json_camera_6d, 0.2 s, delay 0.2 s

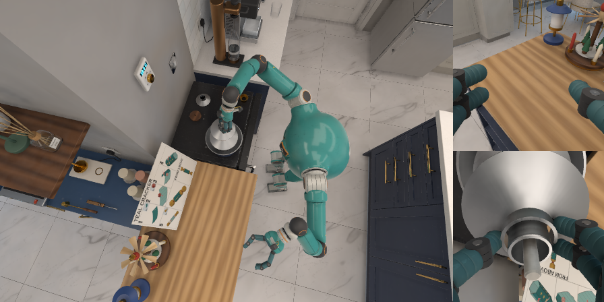R -19 -134 1072, -16 45 88, 38 85 -36, 44, tips 0 -31 145, 12 30 147, -12 30 146. L 112 449 875, -79 60 16, -54 -79 30, 74, tips 0 46 146, 12 -45 146, -12 -45 147. Base. Camera 2135, -3 -32 -95
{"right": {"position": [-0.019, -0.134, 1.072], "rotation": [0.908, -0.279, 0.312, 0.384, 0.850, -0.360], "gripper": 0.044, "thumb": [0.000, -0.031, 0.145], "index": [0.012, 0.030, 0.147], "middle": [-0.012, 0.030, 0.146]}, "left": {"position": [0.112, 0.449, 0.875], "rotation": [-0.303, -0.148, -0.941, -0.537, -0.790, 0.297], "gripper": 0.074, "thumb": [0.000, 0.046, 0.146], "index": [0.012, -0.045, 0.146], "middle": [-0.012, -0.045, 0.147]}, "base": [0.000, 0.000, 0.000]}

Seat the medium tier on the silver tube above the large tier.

{"right": {"position": [-0.019, -0.132, 1.082], "rotation": [0.908, -0.278, 0.312, 0.384, 0.850, -0.360], "gripper": 0.029, "thumb": [0.000, -0.021, 0.143], "index": [0.012, 0.022, 0.145], "middle": [-0.012, 0.023, 0.145]}, "left": {"position": [0.111, 0.449, 0.875], "rotation": [-0.303, -0.148, -0.942, -0.536, -0.790, 0.297], "gripper": 0.074, "thumb": [0.000, 0.046, 0.145], "index": [0.012, -0.046, 0.146], "middle": [-0.012, -0.045, 0.147]}, "base": [0.000, 0.000, 0.000]}
